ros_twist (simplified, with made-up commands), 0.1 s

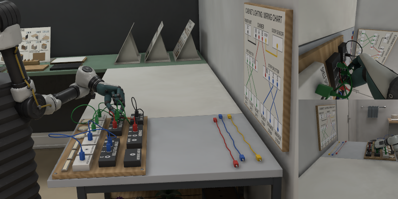R 355 -379 890, -59 -55 -59, 67 -74 3, 2, tips 15 34 124, 16 58 125, 6 44 65, -10 42 58, -22 41 53. Base. Camera -978 -1357 1363, 82 51 -25, 51 -86 -6

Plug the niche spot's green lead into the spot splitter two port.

twist: {linear: {x: -0.030, y: -0.001, z: -0.001}, angular: {x: 0.00, y: 0.00, z: 0.00}}
gripper: {position: 0.000}
thumb: {thumb_x: 0.000, thumb_y: 0.000, thumb_z: 0.000}
index: {index_x: 0.000, index_y: 0.000, index_z: 0.000}
middle: {middle_x: 0.000, middle_y: 0.000, middle_z: 0.000}
ring: {ring_x: 0.000, ring_y: 0.000, ring_z: 0.000}
little: {little_x: 0.000, little_y: 0.000, little_z: 0.000}
cmd_vel: {linear: {x: 0.000, y: 0.000}, angular: {z: 0.00}}
